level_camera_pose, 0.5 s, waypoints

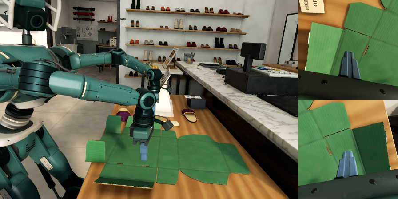R 1 395 710, 4 100 6, -20 7 -98, 0. L 40 391 1139, 3 100 -7, 1 -7 -100, 0. Base. Camera 484, 1 26 96, 100 -5 0
R500599427504600506480507402000 L510598535503600493501493400000 B500500500

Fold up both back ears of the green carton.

R518599413505600497477499403001 L530598545506600501504501400000
